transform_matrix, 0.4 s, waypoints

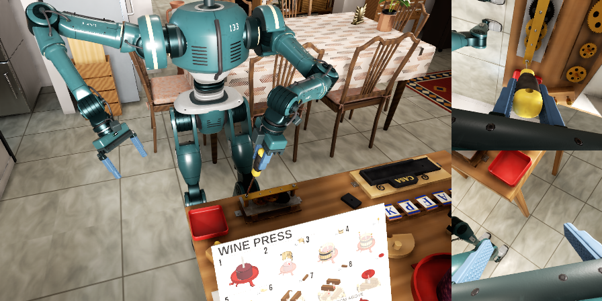R 339 -351 177, 36 36 -86, 71 -70 0, 110. L 510 20 238, -12 -18 -98, 99 2 -13, 32. Base. Camera 1154 -261 816, -76 21 -61, 28 96 -1
right matrix: 0.603 0.711 0.362 0.339 0.610 -0.704 0.364 -0.351 0.514 0.001 -0.858 0.177; gripper: 0.110
left matrix: -0.046 0.991 -0.123 0.510 0.983 0.023 -0.183 0.020 -0.179 -0.130 -0.975 0.238; gripper: 0.032
base: 0.000 0.000 0.000

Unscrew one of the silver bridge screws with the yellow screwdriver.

right matrix: 0.603 0.711 0.362 0.339 0.610 -0.704 0.365 -0.351 0.514 0.000 -0.858 0.177
left matrix: -0.075 0.997 -0.031 0.496 0.995 0.073 -0.068 0.001 -0.065 -0.036 -0.997 0.238; gripper: 0.000
